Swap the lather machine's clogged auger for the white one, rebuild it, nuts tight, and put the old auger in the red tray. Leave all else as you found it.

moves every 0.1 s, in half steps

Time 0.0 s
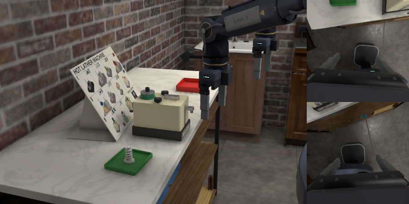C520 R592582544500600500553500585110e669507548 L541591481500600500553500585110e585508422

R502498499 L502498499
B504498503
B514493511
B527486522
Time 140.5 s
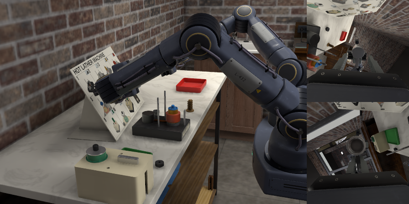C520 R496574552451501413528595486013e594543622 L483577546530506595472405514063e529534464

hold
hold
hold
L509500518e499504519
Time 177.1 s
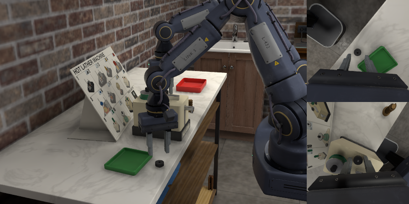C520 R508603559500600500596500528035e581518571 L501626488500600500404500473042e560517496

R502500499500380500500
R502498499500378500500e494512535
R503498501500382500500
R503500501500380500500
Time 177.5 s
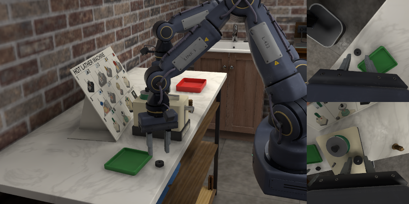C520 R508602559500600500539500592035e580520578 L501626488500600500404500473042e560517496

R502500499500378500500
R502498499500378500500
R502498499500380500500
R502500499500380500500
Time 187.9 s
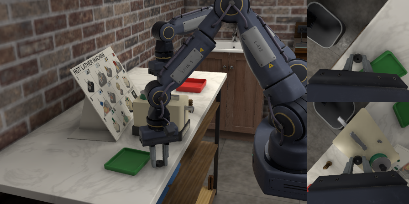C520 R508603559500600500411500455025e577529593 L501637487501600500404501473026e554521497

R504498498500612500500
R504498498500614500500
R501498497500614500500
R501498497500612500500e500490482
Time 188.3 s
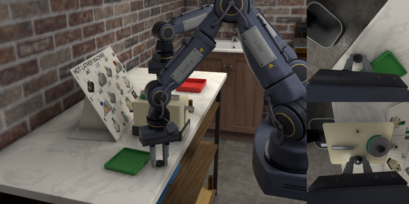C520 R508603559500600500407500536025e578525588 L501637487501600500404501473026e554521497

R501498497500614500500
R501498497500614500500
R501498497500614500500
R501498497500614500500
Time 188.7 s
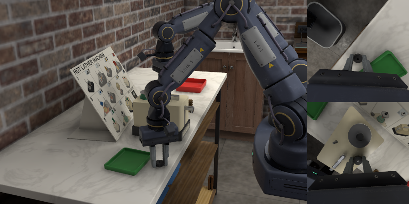C520 R508603559500600500465500594025e579522584 L501637487501600500404501473026e554521497

R502498499500612500500
R502498499500612500500
R502498499500612500500
R502498499500612500500
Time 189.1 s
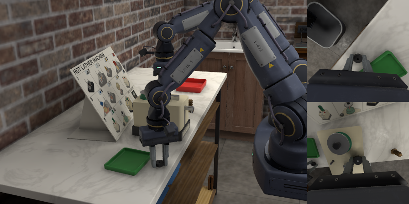C520 R508603559500600500546500589025e580520578 L501637487501600500404501473026e554521497

R502498499500614500500
R500498500500614500500
R502498499500614500500
R502498499500612500500
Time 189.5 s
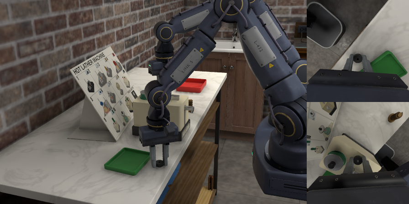C520 R508603559500600500597500526025e581518572 L501637487501600500404501473026e554521497

R502498499500612500500e497498477
R502498499500614500500
R502498499500614500500
R503498501499610498500
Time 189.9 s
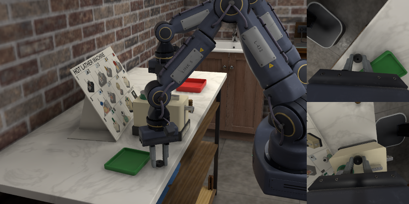C520 R508603559499600500583500445025e581517566 L501637487501600500404501473026e554521497

R503498501500596500500
R503498501500582500500
R503498501500568500500
R502498499500556500500
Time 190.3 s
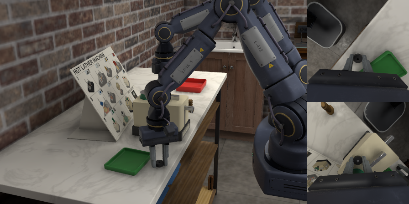C520 R507603559499600500540500408025e581516561 L501637487501600500404501473026e554521497

R502498499500544500500
R502498499500538500500
R504498498500534500500e496504475
R504498498500530500500e496504466
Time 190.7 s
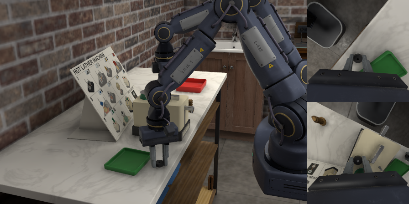C520 R507603559499600500513500401025e581516557 L501637487501600500404501473026e554521497

R504498498500524500500e495504469
R504498498500516500500
R504498498500512500500e495506478
R504498500499512498500e494506472
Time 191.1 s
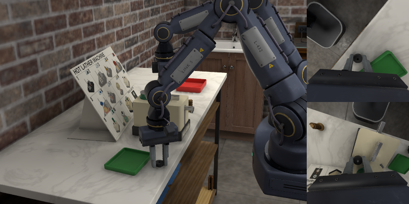C520 R507603559499600500502500400025e581517551 L501637487501600500404501473026e554521497

R504498498499512498500e494508472
R502498499500498500500e497502504
hold
hold
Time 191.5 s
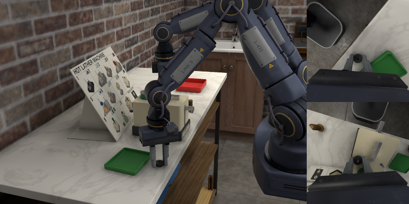C520 R507603559500600500501500400025e581517550 L501637487501600500404501473026e554521497

hold
hold
R502498499500498500514
hold
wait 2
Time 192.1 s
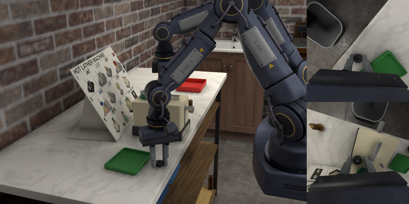C520 R507603559500600500502500400039e581517550 L501637487501600500404501473026e554521497

R503496501
R503476501e505498488 L503486501
R504454503e510496477 L502472499
R507456505502488504500e514494479 L502458499
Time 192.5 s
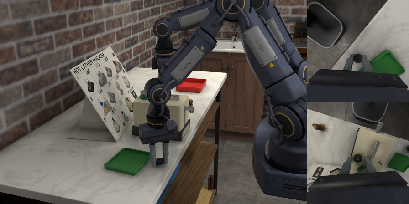C520 R507598559500600500502500400039e582516548 L501634487500600500404501473026e555520497

R511474517503472505503e517490498 L503452501
R519486533506448506500 L503452514500494500500
R527490547509424509500 L502452529500484500500
R532494551512412510500 L502448551500472500500
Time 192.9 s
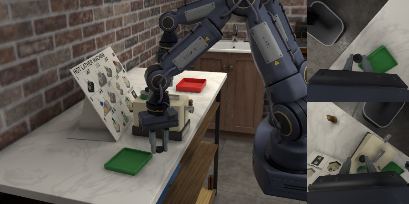C520 R511594565494600503537505407042e588512551 L501624490501600500405501468026e562516497

R533496555514406509500 L502440572500462500500
R533498555517406507500 L503438582500458500500
R532498553520408508500 L503438582500456500500
R532498553522408507500 L501438583500456500500
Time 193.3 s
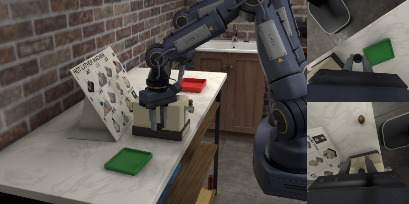C520 R517594577484598508587518454042e599508563 L501611506500600500419500441026e571517505

R534498552523408506500 L502440585500456500500
R532498553527408504500 L503440582500454500500
R532498553530408502500 L503438582500454500500
R532500553531412499500 L502440580502456499500
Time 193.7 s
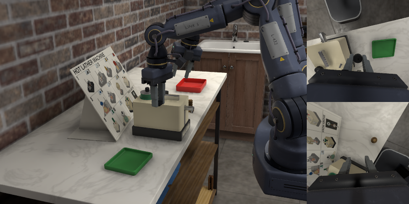C520 R524594589474596512595523523042e611506574 L501598524500600500443500418026e577521514

R532506553533412498500 L501442579502458499500
R532524551536414499500 L500452564500464500500e501536540
R530544548536418499500 L500464547500472500500e504560563
R524570537529436498500 L503480528501484502500e505552552
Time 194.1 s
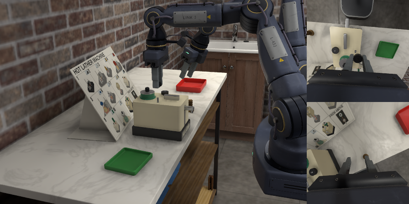C520 R531599600465592517560508579042e618506580 L501588539500600500467500405026e578530523

R518588525520456499500 L503492510e501526524
R509582509511478499500 L501498497502500499500
R504564500
R504536498
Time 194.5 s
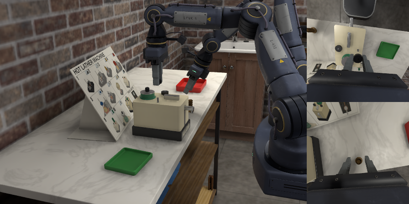C520 R533617604462591518543500590042e609508581 L501587541500600500469501405026e578533526

hold
R502498499
hold
hold
hold
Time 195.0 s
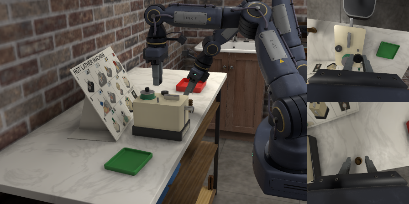C520 R533618604462591518543500590042e608508581 L501587541500600500469501405026e578533526

R501498497 L500500496
R500498496 L502500495
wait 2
L501498497
hold
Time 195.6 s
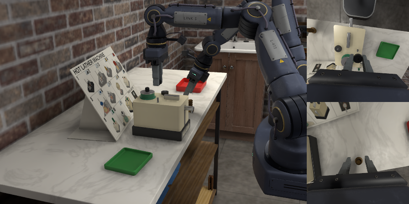C520 R533618604462591518543500590042e608508581 L501587540500600500469501405026e578533526

L501510497
L499534498
L500550500
L500548500
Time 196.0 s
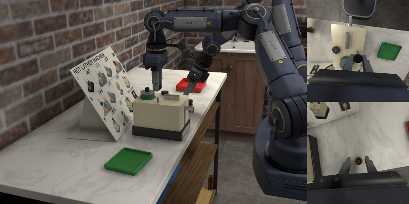C520 R533618604462591518543500590042e608508581 L501593540501600500470501405026e578535527

L501532497
L503524496
L501514497
L502506499
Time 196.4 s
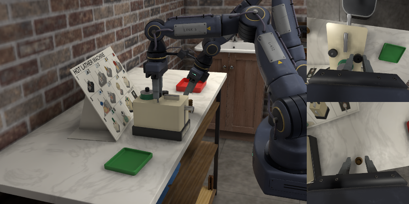C520 R533618604462591518543500590042e608508581 L501599540501600500469501405026e578536529

L501500497
hold
hold
L501510497
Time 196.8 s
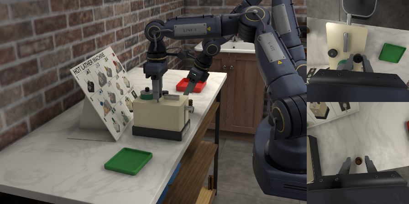C520 R533618604462591518543500590042e608508581 L501600540500600500469501405026e578536529

L501520497500508500500
L501516497500550500500e497498499
L501504497501594502500e495482487
L501500497501618502500
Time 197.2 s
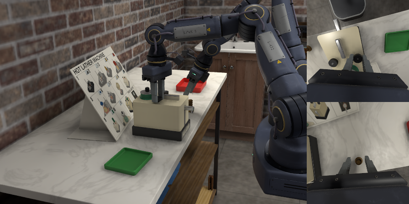C520 R533618604462591518543500590042e608508581 L501602540500600500430500428026e578535528

L501500497500622500500
L501500497500622500500
L501500497500622500500e487476471
L501500497500620500500
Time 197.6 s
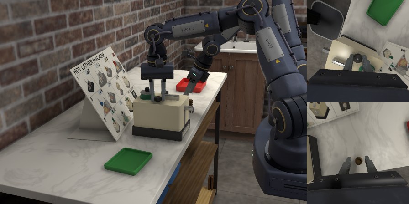C520 R533618604462591518543500590042e608508581 L501602540500600500401500511026e575528521

L501500497500620500500
L501500497500620500500
L500500496500620500500e481480469
L500500496500622500500
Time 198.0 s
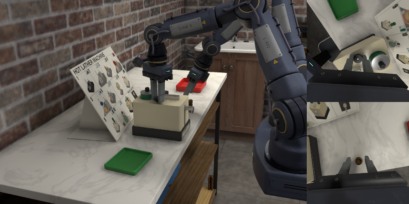C520 R533618604462591518543500590042e608508581 L501602540500600500447500585026e572523514

L501500497500618500500
L501500497500620500500e479486468
L501500497500620500500
L500500496500620500500
